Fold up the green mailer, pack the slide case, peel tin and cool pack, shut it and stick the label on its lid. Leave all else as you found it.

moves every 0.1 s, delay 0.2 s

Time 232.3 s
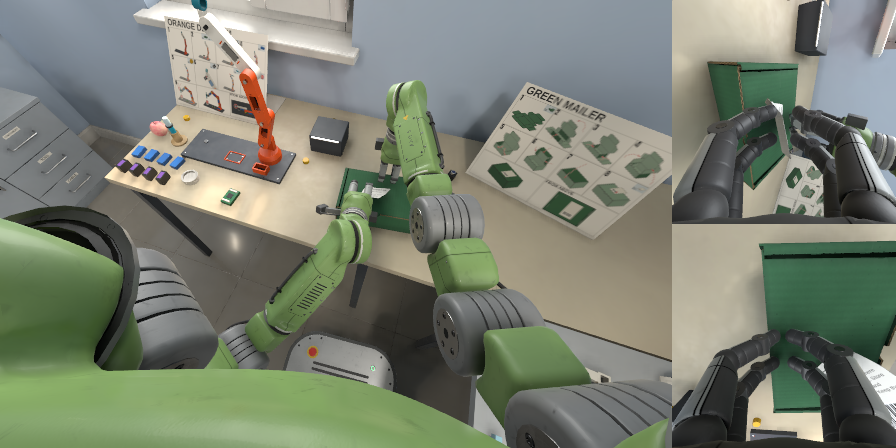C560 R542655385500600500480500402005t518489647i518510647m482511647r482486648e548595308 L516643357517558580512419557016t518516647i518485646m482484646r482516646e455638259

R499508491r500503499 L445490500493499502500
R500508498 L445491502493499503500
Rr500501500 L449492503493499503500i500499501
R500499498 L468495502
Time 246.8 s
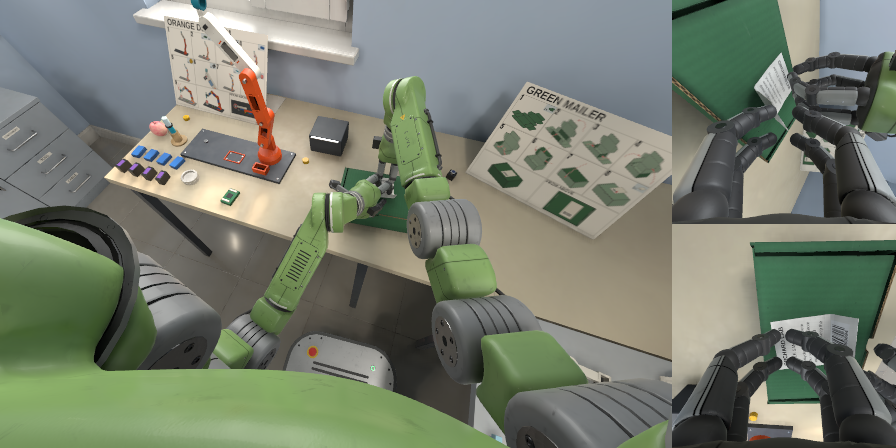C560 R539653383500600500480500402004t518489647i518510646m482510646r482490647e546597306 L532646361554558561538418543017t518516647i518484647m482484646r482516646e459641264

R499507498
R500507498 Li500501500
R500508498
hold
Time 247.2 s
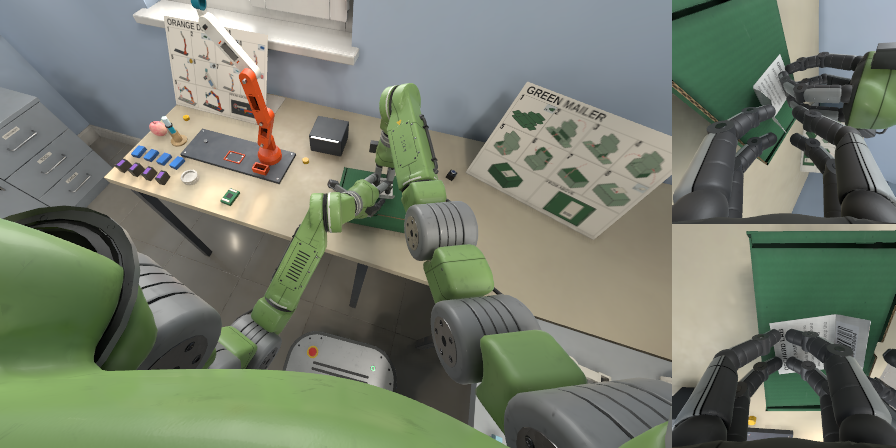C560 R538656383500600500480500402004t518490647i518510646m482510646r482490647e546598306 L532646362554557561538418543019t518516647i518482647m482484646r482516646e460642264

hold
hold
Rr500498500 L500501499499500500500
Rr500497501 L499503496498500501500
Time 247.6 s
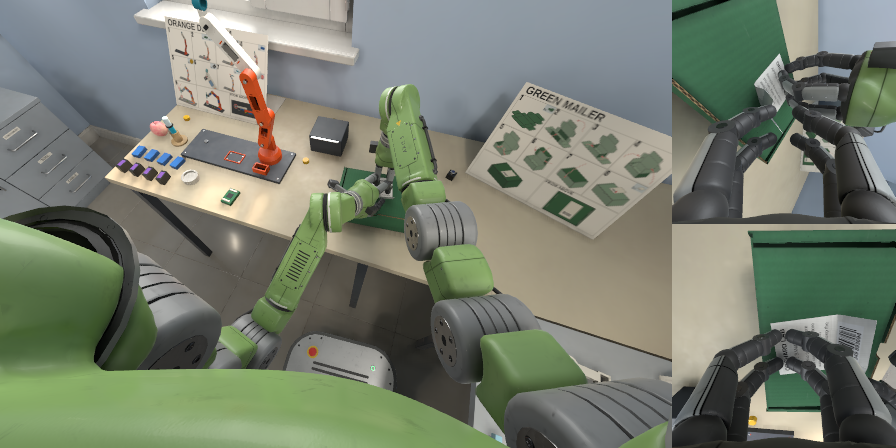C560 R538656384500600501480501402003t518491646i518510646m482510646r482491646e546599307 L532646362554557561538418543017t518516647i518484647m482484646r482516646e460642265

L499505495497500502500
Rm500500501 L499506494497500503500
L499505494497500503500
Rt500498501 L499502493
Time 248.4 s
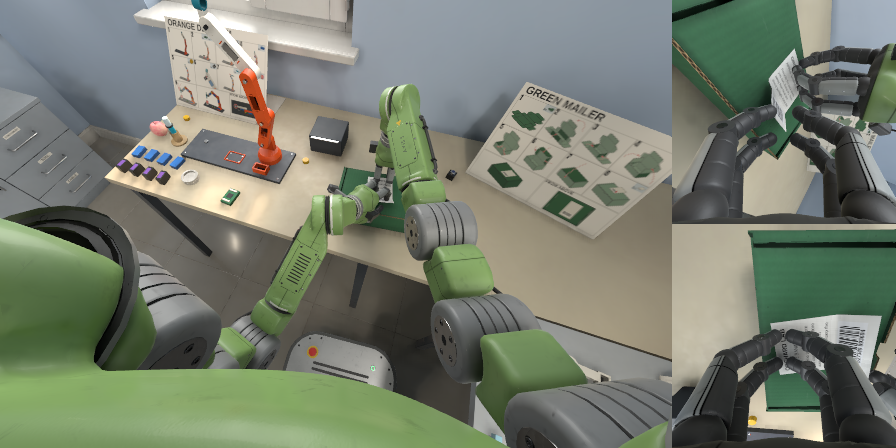C560 R538656384500600501480501402003t518491646i518510646m482510646r482491646e546598307 L531649358552562558541422547017t518516647i518484647m482484646r482516646e459642264

Rt500498501r500497502 L500499499
Le504508506
hold
hold
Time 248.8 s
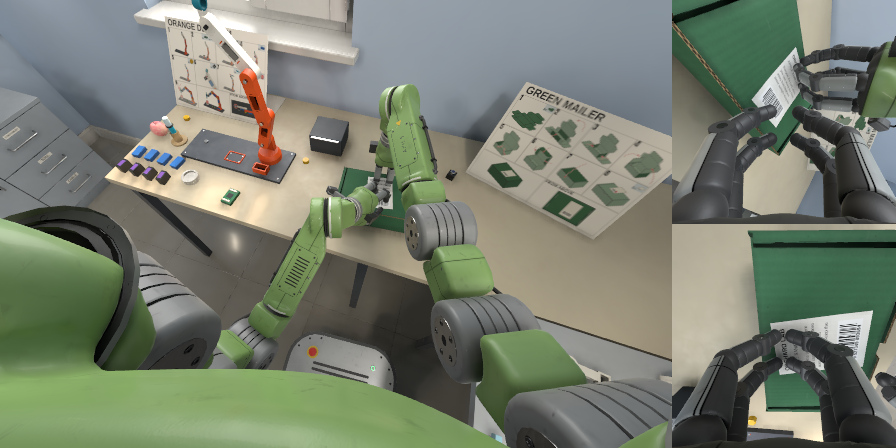C560 R538656384500600501480501402003t519490646i518510646m482510646r482490646e546598307 L530648356552562558541422547017t518516647i518484647m482484646r482516646e458642263

Rm500501501
L500500500
Rt500497502
hold
Le504508505
Rr500496502 L500500500e504508505
hold
Rm500502500
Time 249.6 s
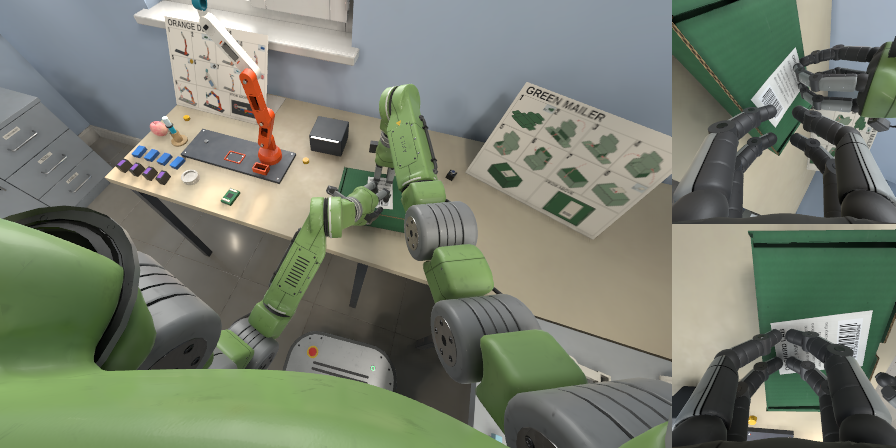C560 R538656384500600501480501402003t519491647i518510647m482510647r482491647e546598307 L530648357552562558541422547017t518516647i518484647m482484646r482516646e458642263

L499499499
L493492493
R500507497 L485485487
R500502496t500496501r500495502 L472484487499496501500
R500496496m500500501 L460487490498492502500
R500491496t500497501m500499500r500496501 L452490493497489502500
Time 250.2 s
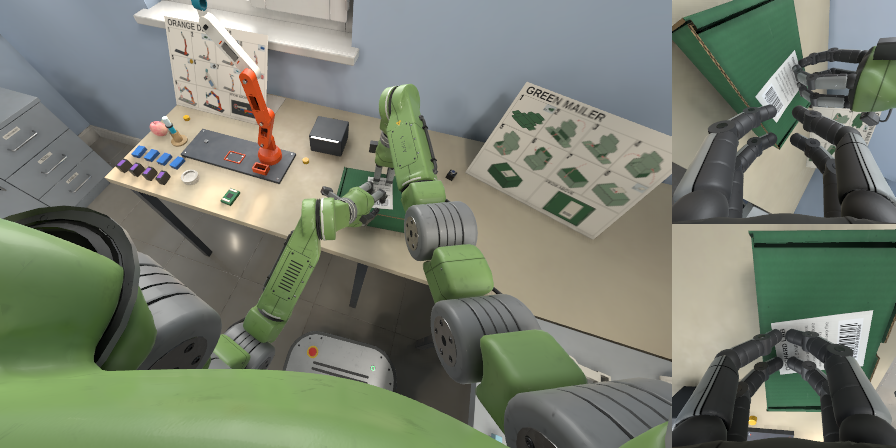C560 R538656384500600501480501402003t519491647i518510647m482511647r482491647e546598307 L526644353552563559541422547017t518516647i518484647m482484646r482516646e457642261

R499487493t500501500r500499500 L448491495497488502500
R497490478t500502499r500502499 L446493496497487502500
R496497466t500503499r500503499 L446493496497487503500
R497505473r500503499 L446493496496487503500
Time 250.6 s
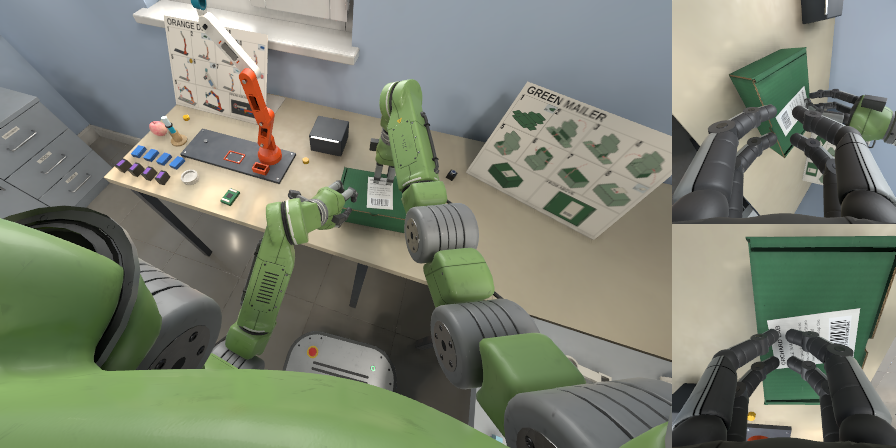C560 R538652381500600500480501402006t519488648i518510647m482511647r482487648e546598305 L505640350541566563535425556017t518516647i518484647m482484646r482516646e453640252

R499511488 L450493497496487502500
R500515497 L468496499498491502500
R500514499
R501507500
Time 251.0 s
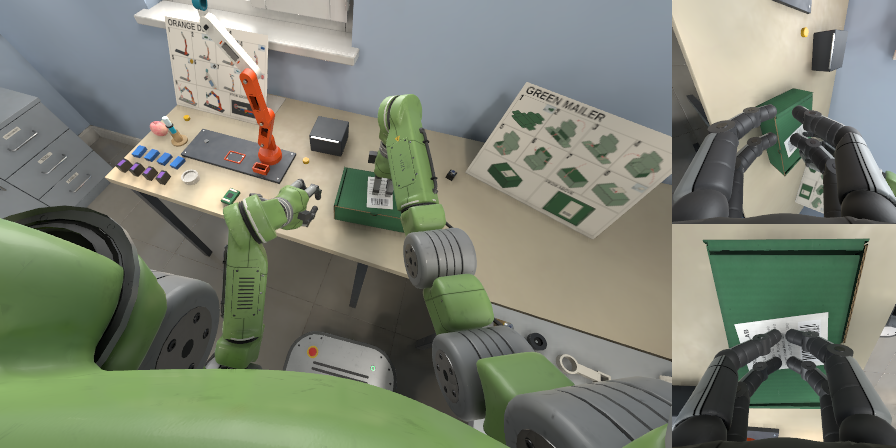C560 R536655373500600501480501402004t519490647i518510647m482510647r482489647e546605297 L483637349528570566526429565017t518516647i518484647m482484646r482516646e455639247

R501505498
R501500498t500498500
R500494498t500498501 L500500500
R500489497
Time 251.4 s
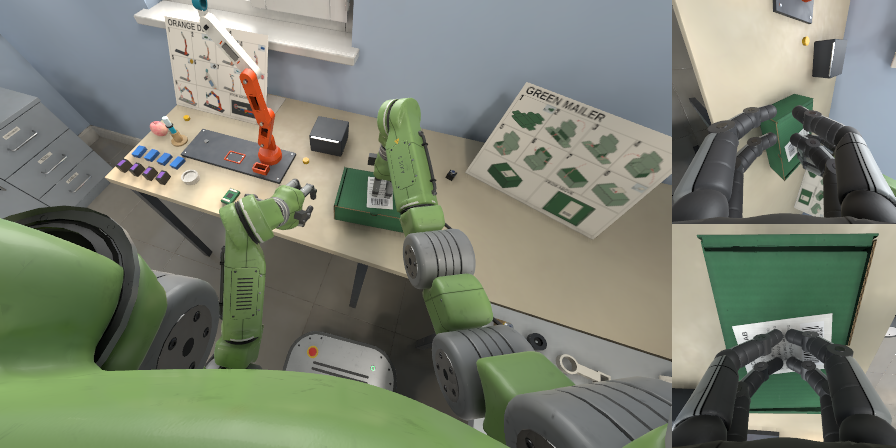C560 R536657373500600501480501402002t519491646i518510646m482510646r482491646e546606297 L482637349526570566526429565017t518516647i518484647m482484646r482516646e455639247

R500485493
R498490479 L500499498
R498497470
R498506476
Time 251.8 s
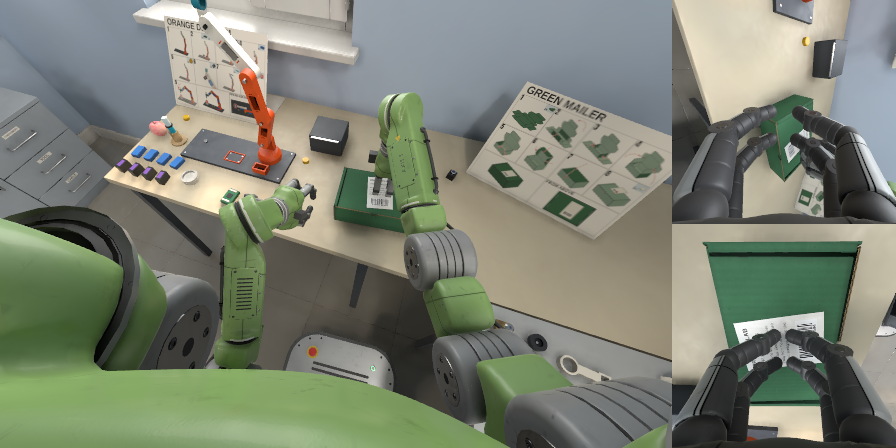C560 R536652370500600500480501402004t519490647i518510646m482510647r482490647e546604296 L482637349526570566526429566017t518516647i518484647m482484646r482516646e455639246

R499512489
R500515497
R501514500
R500508500
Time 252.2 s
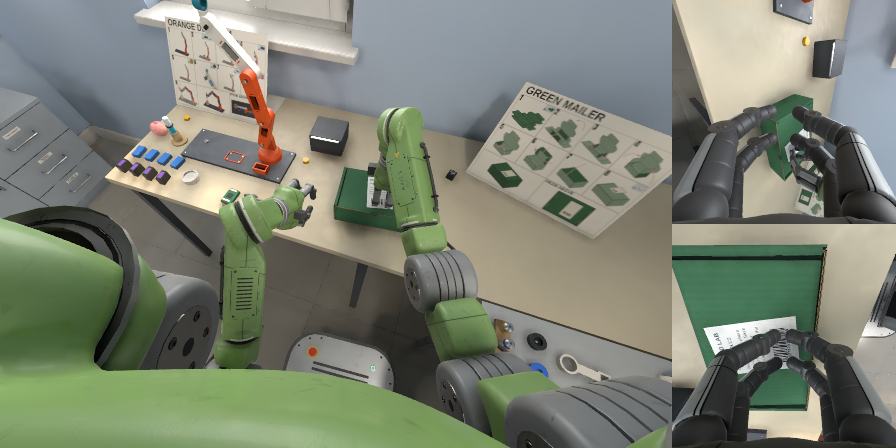C560 R535656363500600500480501402004t519490647i518510646m482510647r482490647e546609289 L482637349526570566526429566017t518516647i518484647m482484646r482516646e455639247

Rt500499500
Rt500498500
hold
Rt499498501r500498501
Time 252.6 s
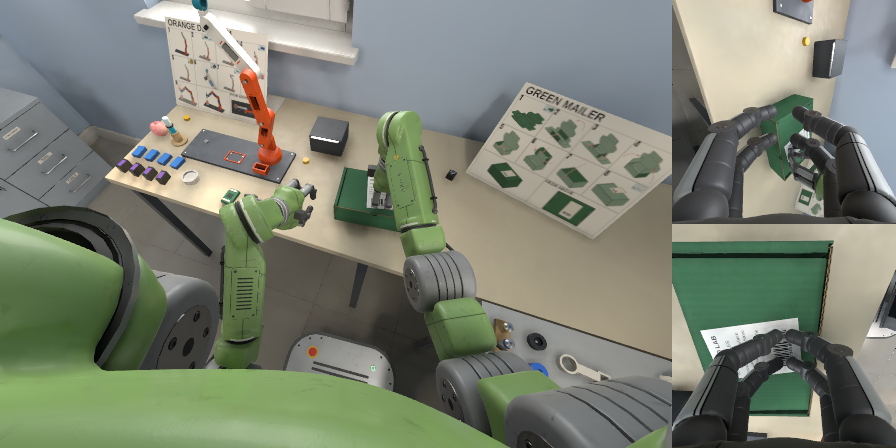C560 R535657364500600501480501402002t519491646i518509646m482510646r482491646e546610289 L482637350526570566526429565017t518516647i518484647m482484646r482516646e455639247

hold
Rr500497501
Rt500498501i500501500
R500504498t500494501i500504500m500503500r500493501 Lt500502500i500498500m500497501r500503501
R501493498t500487501i500511500m500510500r500486501 Lt500508500i500492500m500491501r500509501
R504481497t500480501i500515500m500519500r500479501 Lt500511499i500488499m500488500r500512500
R516473495502500500500t500482500i500515500m500517500r500482500 Lt500509500
R530473490504500499500t500492499m500511500r500491499 Li500494500
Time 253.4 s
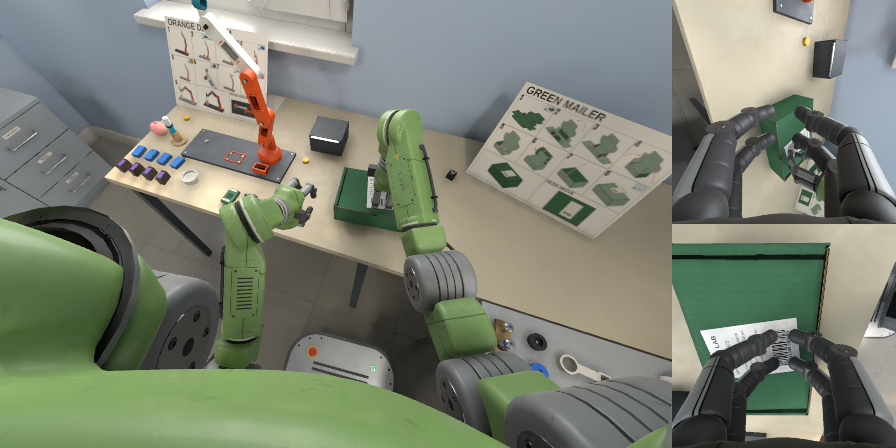C560 R536655363500600500480500402017t518482647i518515646m482515646r482483647e546609288 L482638349526571566526429566025t518521647i518480647m482480647r482520647e455639247

R542477487505500499500t500499499m500504500r500498499
R548480487505500499500t500502500r500501500
R549483487505500499500
R549484487505500498500
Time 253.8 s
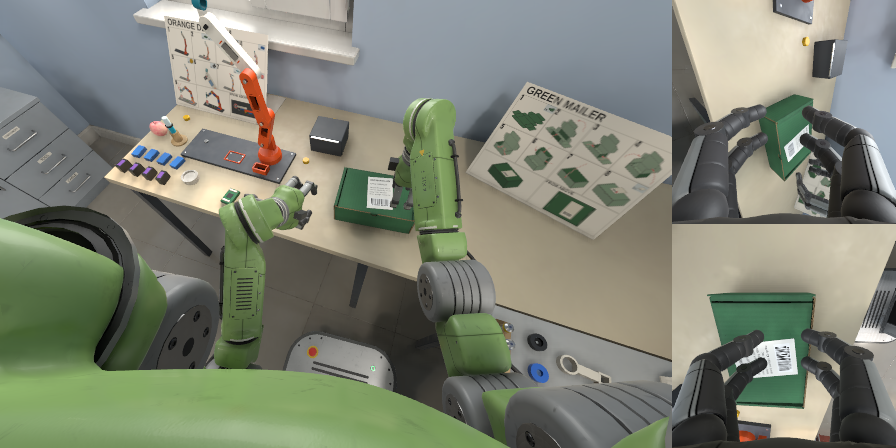C560 R549645360501600507480507402041t518471646i518528646m482528646r482471646e551607284 L482637349526570566526429565040t518528647i518472647m482472646r482528646e455639247

R549483487505500498500
R549483486505500498500
R548483486505500498500
R545484487505500498500
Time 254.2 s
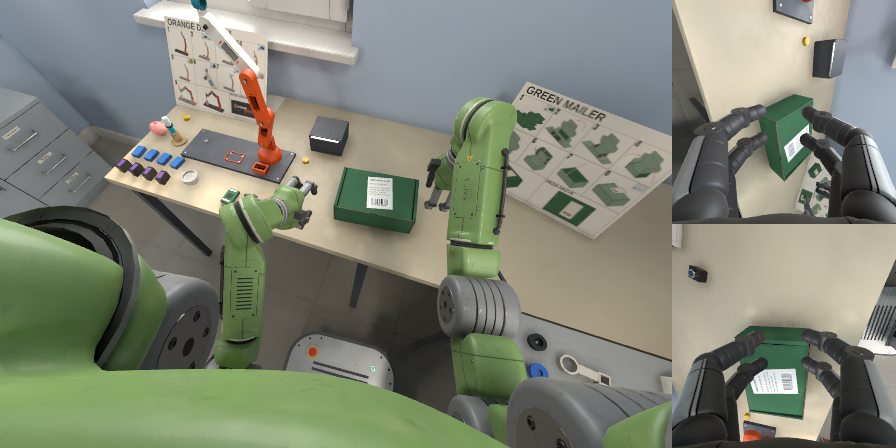C560 R570637355503599515480515403040t518472647i518528646m482528646r482472646e558607276 L482637349526570566526429566040t518528647i518472647m482472646r482528646e455639247

R529489492
hold
hold
hold
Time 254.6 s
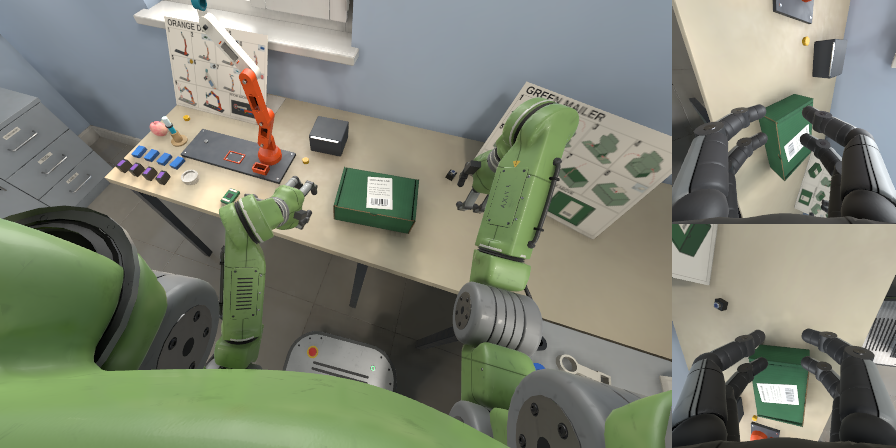C560 R585632351504598520481521404040t518472647i518528646m482528646r482472646e563606272 L482637349526570566526429566040t518528647i518472647m482472646r482528646e454639247

hold
hold
hold
hold
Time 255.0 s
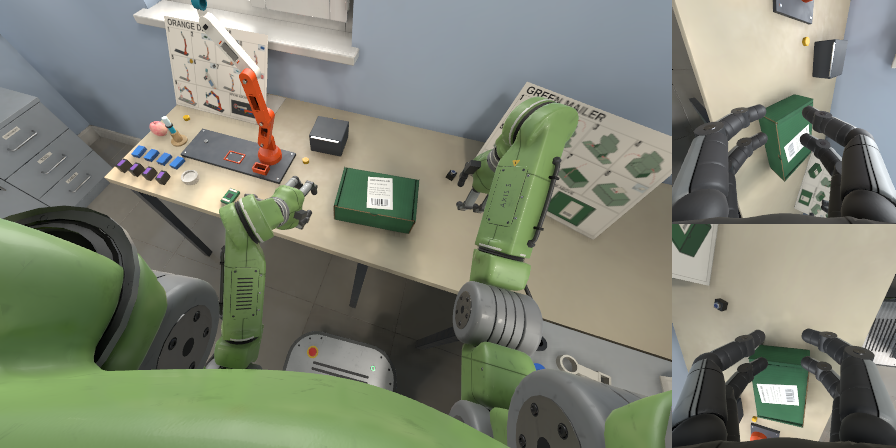C560 R585632351505598520481520404040t518472647i518528646m482528646r482472646e563606272 L482637349526570566526429566040t518528647i518472647m482472646r482528646e455639247

R499500499
L499499499
hold
hold
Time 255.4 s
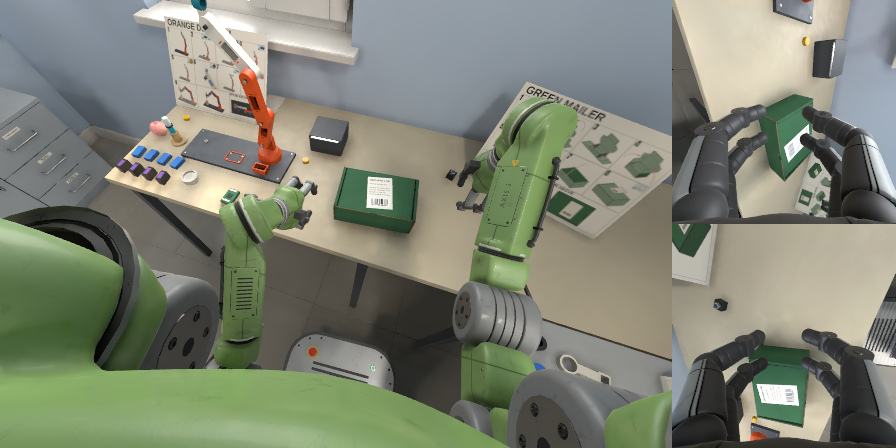C560 R585632351505598520481520404040t518472647i518528646m482528646r482472646e563606272 L482637349526570566526429566040t518528647i518472647m482472646r482528646e455639247

hold
hold
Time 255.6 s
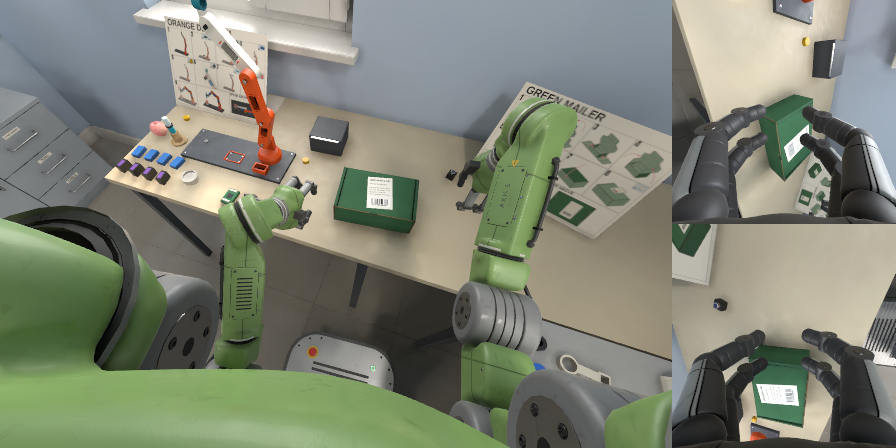C560 R585632351505598520481520404040t518472647i518528646m482528646r482472646e563606272 L482637349526570566526429566040t518528647i518472647m482472646r482528646e455639247

L500500499
done
